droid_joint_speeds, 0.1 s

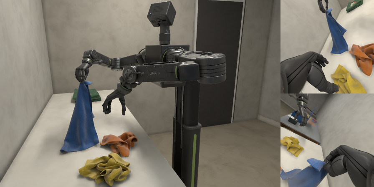R joints 65 53 -55 109 91 -58 -12, 524 -123 1170, 12 22 -97, 48 84 26, 0, tips 13 40 101, 17 53 106, 3 53 105, -11 46 103, -23 47 92. L joints 79 89 -87 134 79 -47 8, 396 257 1085, 0 0 -100, -77 64 0, 61, tips 12 -3 105, 18 -77 105, 3 -76 105, -11 -77 103, -23 -78 91. Torso joints 838. Base. Camera 522 1083 1372, -27 -93 -24, -96 28 -2

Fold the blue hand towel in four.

[-0.01, 0.00, 0.01, 0.00, -0.01, 0.00, 0.00, 1.00, 0.000, 0.000, 0.000, 0.000, 0.000, 0.000, 0.000, 0.000, 0.000, 0.000, 0.000, 0.000, 0.000, 0.000, 0.000, -0.09, -0.01, 0.11, -0.01, 0.00, -0.01, 0.01, 0.24, 0.000, 0.000, 0.000, 0.000, 0.000, 0.000, 0.000, 0.000, 0.000, 0.000, 0.000, 0.000, 0.000, 0.000, 0.000, 0.089, 0.000, 0.000, 0.00]
